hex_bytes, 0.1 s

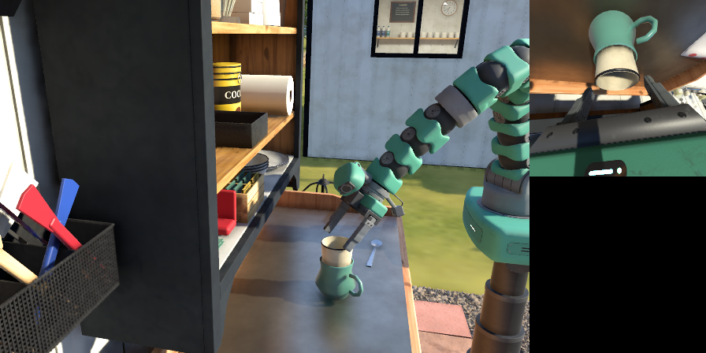R 178 459 965, -59 78 -19, 34 3 -94, 88. Camera 613, 0 31 95, 100 0 0

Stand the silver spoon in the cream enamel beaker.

8E67DE7A57B186575F633
